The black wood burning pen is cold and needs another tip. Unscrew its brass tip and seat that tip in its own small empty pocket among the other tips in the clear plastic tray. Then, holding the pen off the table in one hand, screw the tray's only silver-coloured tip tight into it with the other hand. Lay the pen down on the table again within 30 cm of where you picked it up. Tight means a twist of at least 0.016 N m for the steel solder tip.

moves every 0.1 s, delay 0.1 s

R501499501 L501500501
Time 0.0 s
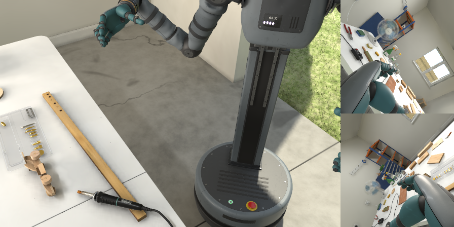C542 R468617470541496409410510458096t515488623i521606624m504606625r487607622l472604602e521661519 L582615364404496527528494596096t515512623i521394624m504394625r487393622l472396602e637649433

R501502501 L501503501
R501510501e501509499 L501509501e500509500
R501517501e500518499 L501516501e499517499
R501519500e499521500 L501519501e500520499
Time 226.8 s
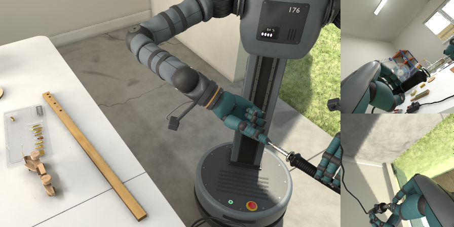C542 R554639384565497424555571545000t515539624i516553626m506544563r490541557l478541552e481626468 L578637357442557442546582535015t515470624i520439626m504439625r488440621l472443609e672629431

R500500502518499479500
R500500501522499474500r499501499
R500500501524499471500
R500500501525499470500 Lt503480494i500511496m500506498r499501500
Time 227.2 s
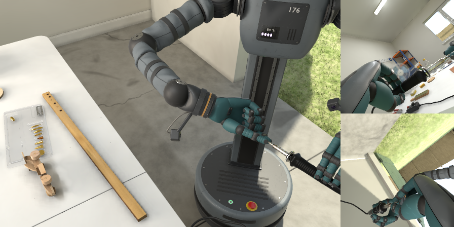C542 R554639384566498425570539560000t515539624i516553626m506545563r490542556l478542551e483631467 L578637357442557442546582535015t515470624i520439626m504439625r488440621l472443609e672629431

R500499501526499471500
R501499502526499471500
R501499502525500471500
R500500501525500470500
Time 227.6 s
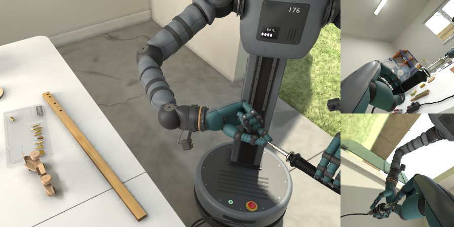C542 R554639384566498425573480565000t515539624i516553626m506545563r490542556l478542551e488640466 L578637357442557442546582535015t515470624i521439625m504439625r487440622l472443609e672629431

R500500501525499470500
R500499502525499471500e509517506
R500499501525500471500
R500500501525500471500
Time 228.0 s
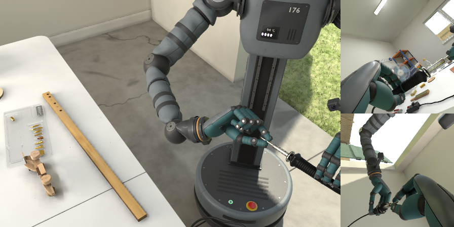C542 R554639384566498425551428547000t515539624i516553626m506545563r490542556l478542551e492648469 L578637357442557442546582535015t515470624i521439625m504439625r487440622l472443609e672629431

R500500502525499470500
R500499502525499470500
R500499501525499471500
R500499501525500471500
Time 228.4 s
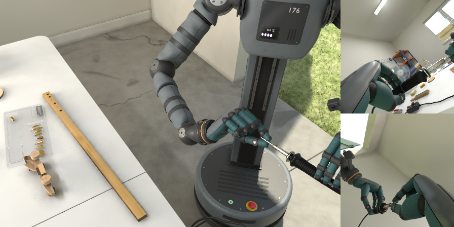C542 R554639384566498425510401512000t515539624i516553626m506545563r490542556l478542551e497656476 L578637357442557442546582535015t515470624i521439625m504439625r487440622l472443609e672629431

R500499502525500471500
R500500502525499471500
R500500501523499473500
R500500501520500477500
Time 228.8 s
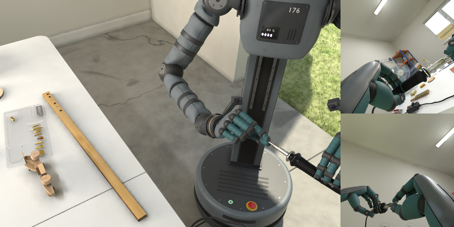C542 R554639384566498425467410474000t515539624i516553626m506545563r490542556l478542551e504665485 L578637357442557442546582535015t515470624i521439625m504439625r487440622l472443609e672629431

R500499501516500482500 Lt502480493r501502499
R500499502511500487500
R499500502507500492500
hold
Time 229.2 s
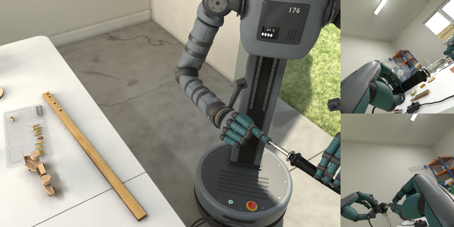C542 R554639384566498424443432453000t515539624i516553626m506545563r490542556l478542551e517672492 L578637357442557442546582535015t515470624i521439625m504439625r487440621l472443609e672629430

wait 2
Rt501505499i501495499
Rt499500500i500499500
Rt500499500i500501500
Rt500498500i500502500
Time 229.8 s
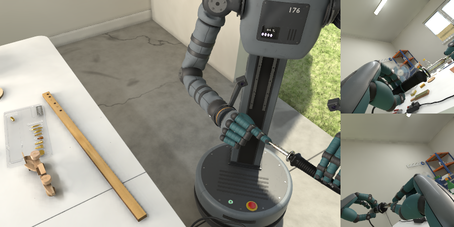C542 R554639384565498424442435451000t515538625i516554626m506545563r490542556l478542551e519673493 L578637357442557442546582535015t515470624i521439625m504439625r487440621l472443609e672629430

Rt501498499i500502499
Rt500497500i499503500
Rt500492500i499509500m500498503r500500503l501498502
Rt500494500m500499504r500499504l501498503
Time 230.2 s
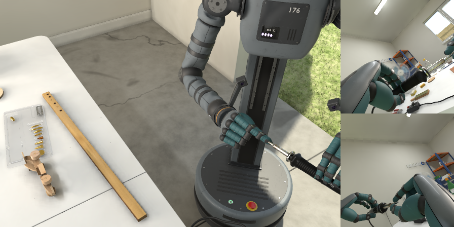C542 R554639384565498424442435451000t515535624i516556626m507545563r490542556l478542551e519673493 L578637357442557442546582535015t515470624i521439625m504439625r487440621l472443609e672629430

Rm500499508r500498507l500498506
Rm500501505l500499505
Rm500500503r500500504
Rm500500502r500500502l501500502
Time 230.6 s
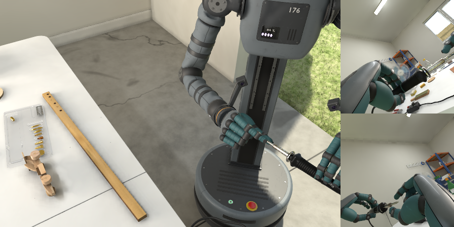C542 R554639384565498424442435451010t515530624i515565626m507544570r490540563l478539557e519673493 L578637357442557442546582535015t515470624i521439625m504439625r487440621l472443609e672629430

R498499504r500500502l501500502
R494499508m500500502r500500502
R490500511m500500502
R489500513r500500501
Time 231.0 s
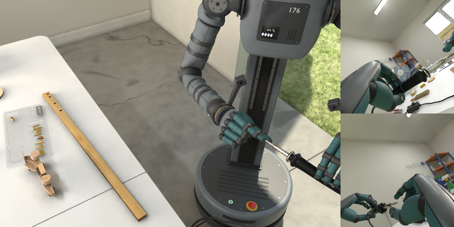C542 R553639386565498424442435451010t515529624i515565626m507544572r490541565l479539559e517672496 L578637357442557442546582535015t515470624i521439625m504439625r487440621l472443609e672629430

R492499510492500508500m499500502
R497500504478501525500e453476481
R498500501468501537500m500500501e454471469
R500499502464501541500
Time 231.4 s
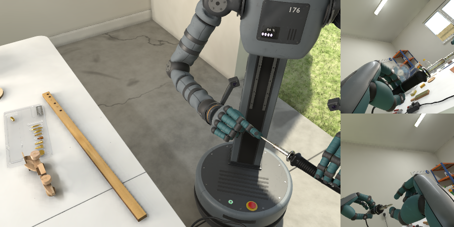C542 R550640389565498424461414469010t515529624i515565626m506544574r490540566l479539560e501664490 L578637357442557442546582535015t515470624i521439625m504439625r487440621l472443609e672629431

R501499502464501541500
R501499502465500541500
R500499502465501541500
R500500502465501541500
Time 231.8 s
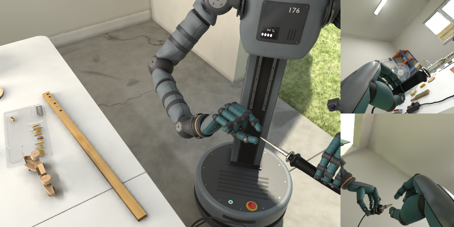C542 R550639389565498424514402515010t515529624i515565626m507544574r490540566l479539560e494656481 L578637357442557442546582535015t515470624i521439625m504439625r487440621l472443609e672629431

R501500501465501541500
R500499501465501540500
R500499501465501540500
R501499501465501541500
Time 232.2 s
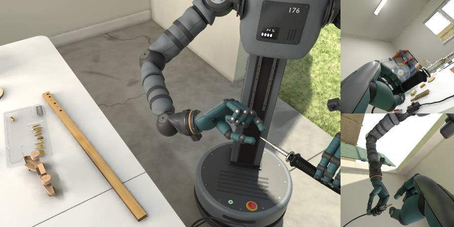C542 R550639389565497424568458560010t515529624i515565626m507544574r490540566l479539560e486643472 L578637357442557442546582535015t515470624i521439625m504439625r487440621l472443609e672629431

R501500502465501541500
R500500501466501541500
R500500501466501541500
R500500501465501541500
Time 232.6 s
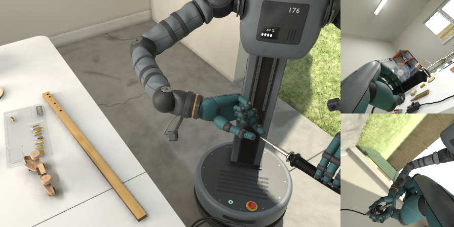C542 R550640389565498424570539560010t515529624i515565626m507544574r490540566l479539560e480632473 L578637357442557442546582535015t515470624i521439625m504439625r487440621l472443609e672629431

R500499501473501531500
R500499501487501514500
hold
hold
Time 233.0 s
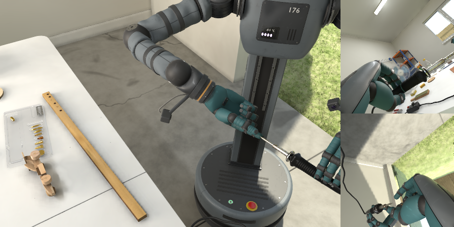C542 R550639389565497424549577540010t515529624i515565626m507544574r490540566l479539560e478627474 L578637357442557442546582535015t515470624i521439625m504439625r487440621l472443609e672629431

hold
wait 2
R501500502
hold
hold
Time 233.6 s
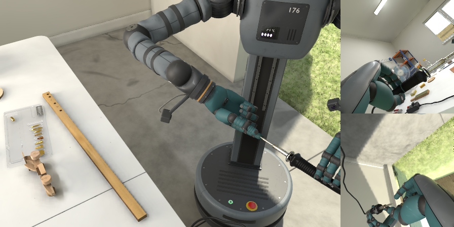C542 R550640389565497424550577540010t515529624i515565626m507544574r490540566l479539560e478627474 L578637357442557442546582535015t515470624i521439625m504439625r487440621l472443609e672629431

hold
R504500497
R507501493
R508500493
R507500494
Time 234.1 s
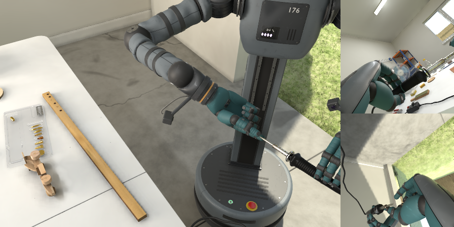C542 R552640387565497424550577540010t515529624i515565626m507544574r490540566l479539560e480628471 L578637357442557442546582535015t515470624i521439625m504439625r487440621l472443609e672629431

R507500494
R506499495
R503499498
hold
